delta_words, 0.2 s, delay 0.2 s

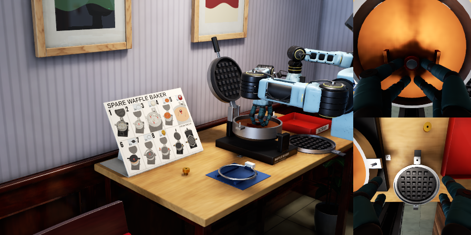R 543 463 1892, 0 100 -1, 71 1 70, 104, tips 18 -60 131, 19 60 131, -19 60 131, -19 -60 131. L 376 528 1754, 0 100 0, 71 0 70, 28, tips 18 22 131, 19 -23 131, -19 -10 131, -19 11 131. Base. Camera 664, 0 28 96, 100 -1 0

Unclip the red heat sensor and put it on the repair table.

R right 0 close 1t500499501i500500501m500500500r500499500 L down 3 tipaway 0 close 18t500486495i500518493m500519490r500480490 B500500500
